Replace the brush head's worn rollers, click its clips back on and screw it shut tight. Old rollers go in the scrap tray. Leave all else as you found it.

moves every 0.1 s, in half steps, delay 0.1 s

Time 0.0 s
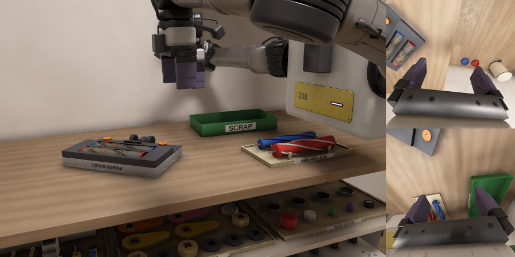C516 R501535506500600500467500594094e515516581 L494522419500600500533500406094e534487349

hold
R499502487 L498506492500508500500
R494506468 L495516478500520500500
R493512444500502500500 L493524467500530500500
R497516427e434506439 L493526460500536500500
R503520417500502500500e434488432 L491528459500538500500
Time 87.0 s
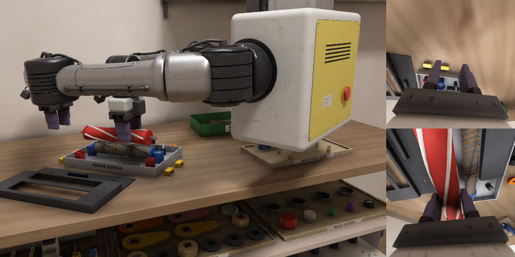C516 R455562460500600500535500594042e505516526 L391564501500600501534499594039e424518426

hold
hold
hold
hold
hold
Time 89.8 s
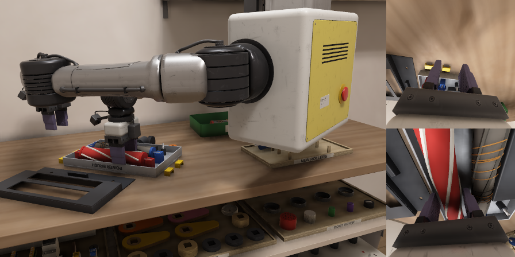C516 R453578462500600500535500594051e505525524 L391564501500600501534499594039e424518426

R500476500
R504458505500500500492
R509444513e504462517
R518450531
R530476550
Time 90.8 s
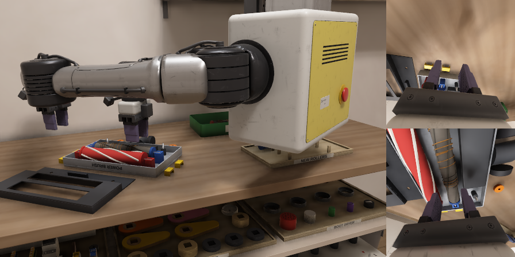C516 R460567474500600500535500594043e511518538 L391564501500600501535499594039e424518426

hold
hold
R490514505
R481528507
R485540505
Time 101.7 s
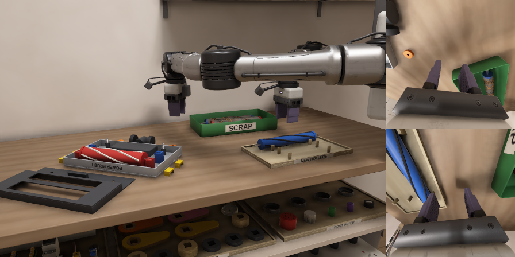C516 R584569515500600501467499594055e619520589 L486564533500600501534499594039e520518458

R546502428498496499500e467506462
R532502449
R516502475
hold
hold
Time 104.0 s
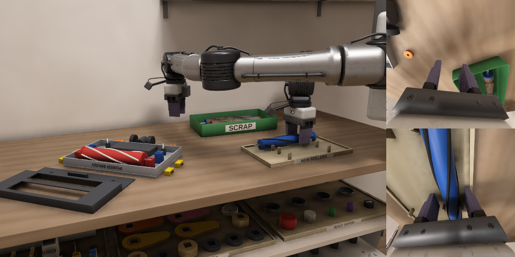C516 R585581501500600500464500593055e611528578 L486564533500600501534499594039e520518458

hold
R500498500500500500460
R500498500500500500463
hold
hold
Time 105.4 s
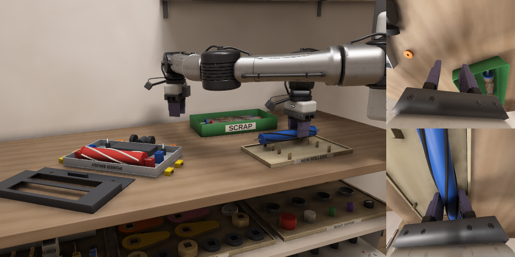C516 R585573501500600500464500593034e611524578 L486564533500600501534499594039e520518458

R478432505500516500500
R462454507500526500500
R452482508500534500500
R448496507500536500500
R447498509499536502500
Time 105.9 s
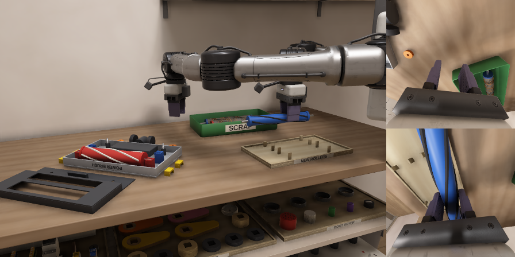C516 R575563503501600500488500599034e609518576 L486564533500600501534499594039e520518458

R449498510501538503500
R449498510502538501500e491490487
R447498509500536500500
R447498509500536500500
R454498509499532502500
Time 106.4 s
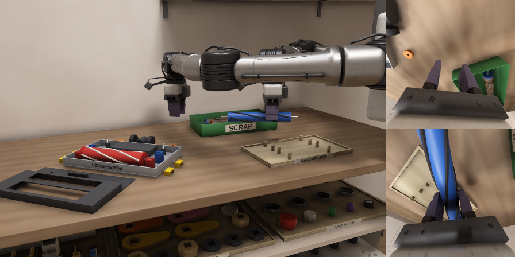C516 R561563505501600500522500597034e606517572 L486564533500600501534499594039e520518458

R464498508501526503500
R481498504502516501500
R493498500500506500500
hold
hold
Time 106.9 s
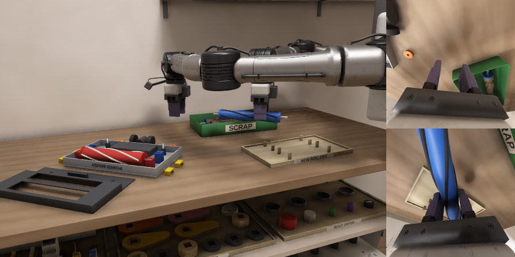C516 R556563506501600500535500594034e605517571 L486564533500600501534499594039e520518458

B501501500
B503504500
B507512500
B511521500
B517529499
B522536499
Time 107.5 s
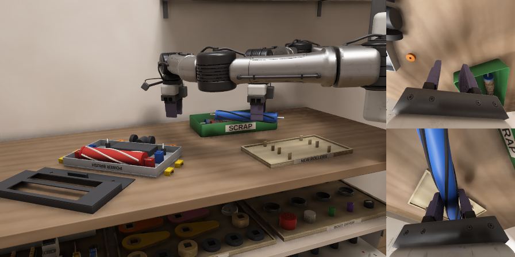C516 R550563504501600500535500594034e597517568 L480564531500600501534499594039e511518455

B525544499
B528550499
B531554499
B533557499
B534559499
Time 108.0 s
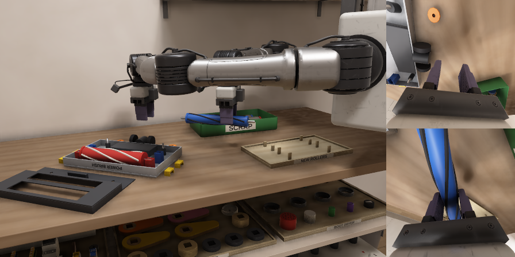C516 R521563494501600500535500594034e568517558 L452564522500600501534500594039e481518446

B534560499
B533560499
B533558499
B532555499
B529551499
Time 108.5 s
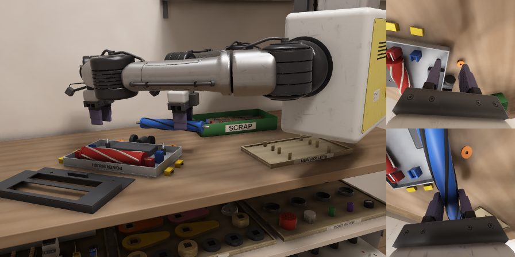C516 R490563483501600500535500594034e540517548 L421564511500600500534500594039e453518436

B525546499
B522539500
B518532500
B513524500
B509516499
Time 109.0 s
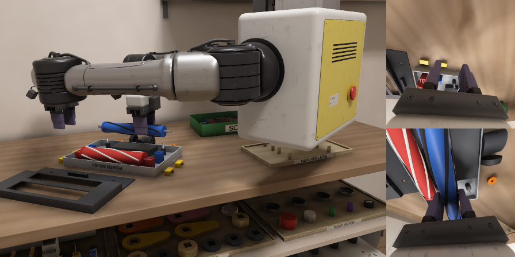C516 R463562474500600500535500593034e513517538 L394564502500600501535499594039e426518427

B504507500
hold
hold
hold
hold
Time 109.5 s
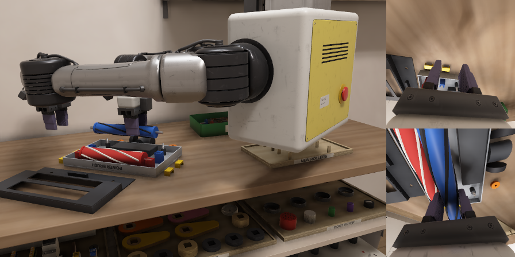C516 R461563474501600500535500593034e511517538 L392564502500600501535499594039e424518426

hold
R500500500
hold
hold
hold
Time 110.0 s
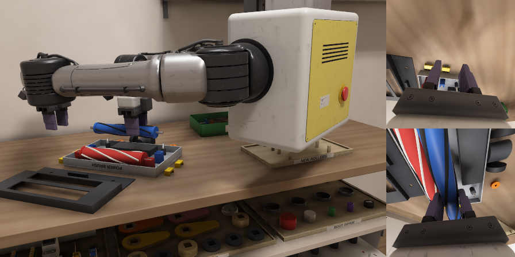C516 R460563474501600500535500593034e511517538 L391564501500600501535499594039e424518426

R493518503
R488540507
R487554506
R490554505
R493542503
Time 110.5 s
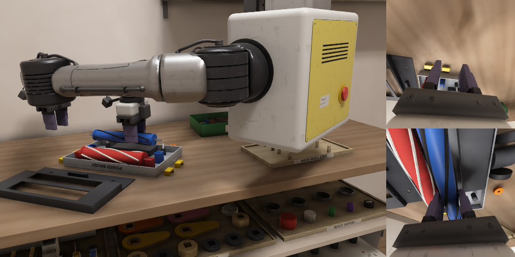C516 R458571475501600500535500593034e511523537 L391564501500600501535499594039e424518426

R497528501
R500520500
R500516500
R500508500
hold
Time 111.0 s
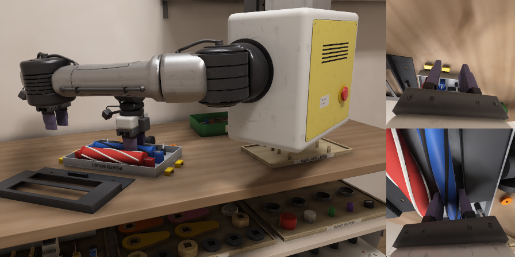C516 R458578475501600500535500594034e511527537 L391564501500600501535499594039e424518426

R500500500500500500500
hold
R500500500500500500510
hold
hold
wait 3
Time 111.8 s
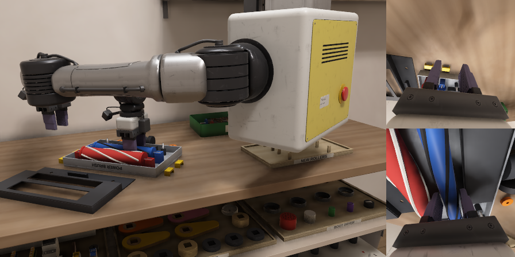C516 R458578475500600500535500594044e511527537 L391564501500600501535499594039e424518426

R500496500 L503502499500500500504
R500478500 L514510493
R506460499 L529520485
R533458490 L545532479
R562470480e510480521 L557538474
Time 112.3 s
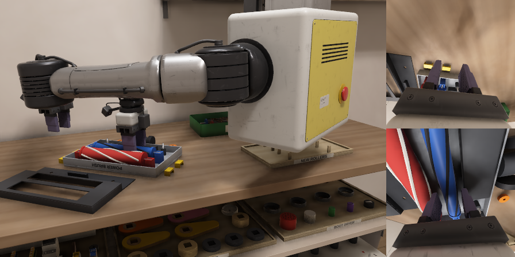C516 R458574475500600500535500594044e511524537 L394566500500600501535499594040e423519423

R585492474e512488522 L550536477
R598508473 L536524485
R599514471 L517512492
R594514472 L505502496500498500500
R575512479
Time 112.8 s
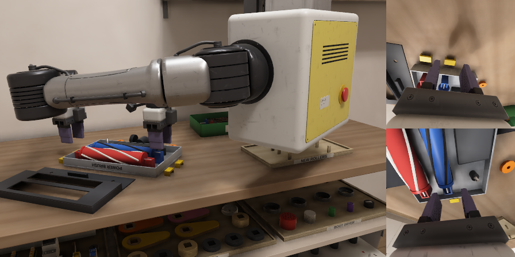C516 R482572468500600500535500594044e514524543 L405574495500600501535499594043e422523415

R553510484 L500500500
R527506491
hold
R500500500
hold
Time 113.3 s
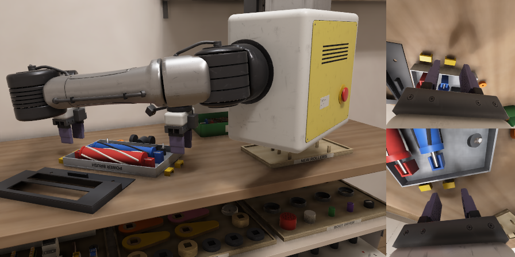C516 R492574465500600500535500594044e515525543 L405574495500600501534499594043e422523415

R500502500 L500504500
R499516497 L500518500
R499534497 L502532501
R500544496 L502544501
R499546497 L502548501
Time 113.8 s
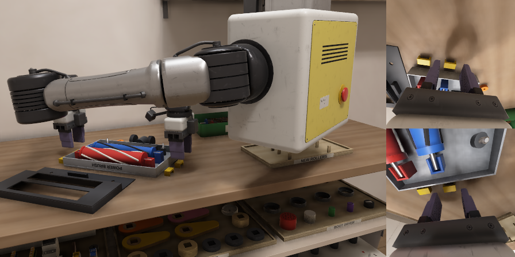C516 R492580464500600500535500594044e515529543 L405580495500600501534499594043e422526415

R500536500 L500538500e502512504
R500524500 L500524500e502506501
R500512500 L499510502e501502503
hold
hold
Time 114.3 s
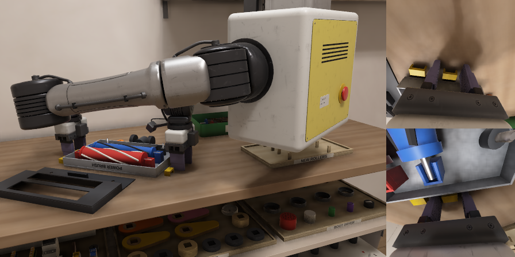C516 R492586464500600500535500594044e515532542 L405586496500600501534499594043e423528416

R500498500500500500460 L500498500500500500460
R500498500500500500460 L500498500500500500460
R500500500500500500460 L500500500500500500460
hold
R500500500500500500466 L500500500500500500466
hold
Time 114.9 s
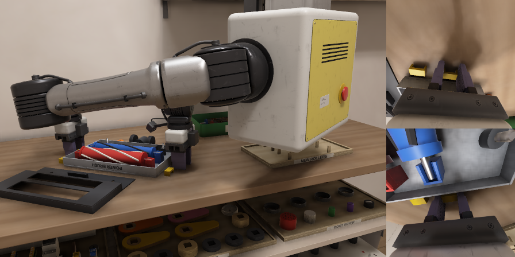C516 R492585464500600500535500594027e515532542 L405585496500600501534499594027e423528416

hold
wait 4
R500486500 L500486500
R500468500 L500466500
R497442501 L501440498
R489428502 L510426495
